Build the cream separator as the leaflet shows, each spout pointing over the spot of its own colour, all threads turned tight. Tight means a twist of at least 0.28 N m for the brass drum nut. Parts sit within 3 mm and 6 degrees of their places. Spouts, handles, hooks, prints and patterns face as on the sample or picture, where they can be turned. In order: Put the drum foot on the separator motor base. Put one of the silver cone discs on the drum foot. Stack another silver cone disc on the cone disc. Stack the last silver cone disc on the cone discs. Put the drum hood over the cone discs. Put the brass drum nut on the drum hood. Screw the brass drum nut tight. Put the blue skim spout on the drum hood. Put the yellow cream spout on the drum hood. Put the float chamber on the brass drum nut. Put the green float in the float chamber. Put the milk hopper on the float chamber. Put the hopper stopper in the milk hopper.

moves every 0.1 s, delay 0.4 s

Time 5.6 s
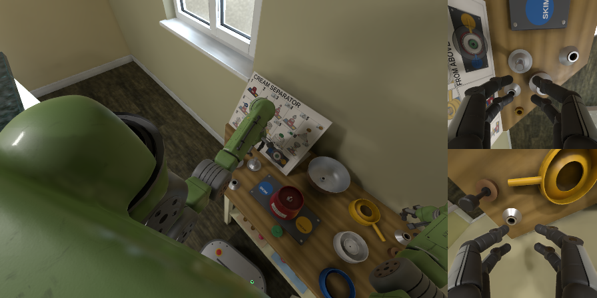C556 R678677283530595506480500598042t518471647i518529647m482529647r482471647e593616239 L533674368500600500420500440031t518524646i518477646m482476646r482523646e490620304

hold
L498500500
hold
hold
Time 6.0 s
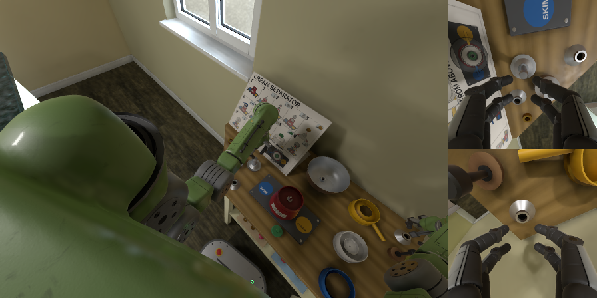C556 R688688277533594505486500599042t518471647i518529647m482529647r482471647e600614239 L537678367500600500414500449031t518524646i518476646m482476646r482523646e491622304

hold
hold
Le500508501
R498497499 L498499499
hold
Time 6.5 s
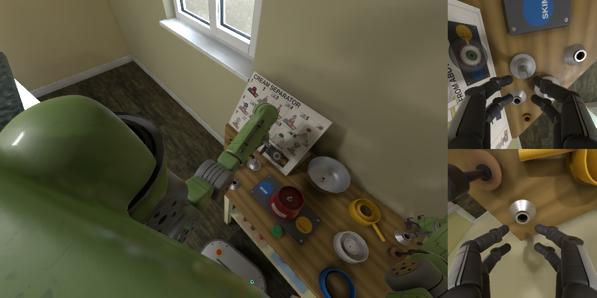C556 R689689277534594505486500599042t518471647i518529647m482529647r482471647e600614239 L536679367500600500414500449031t518524646i518476646m482476646r482523646e491622304

L498499499
hold
hold
L499508500
L499516500
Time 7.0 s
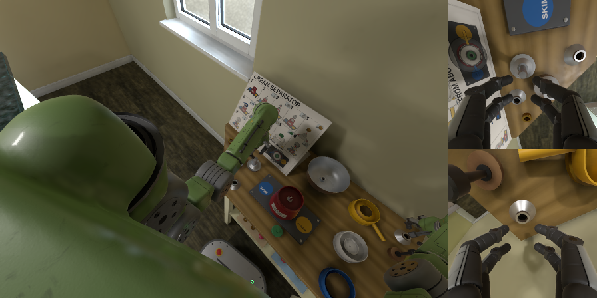C556 R689688277534594505486500599042t518471647i518529647m482529647r482471647e600614239 L536679367500600500414500449031t518524646i518476646m482476646r482523646e491623304

L498521500
L499520500
L499515500
L499509500t500498500i500502500m500502500r500498500
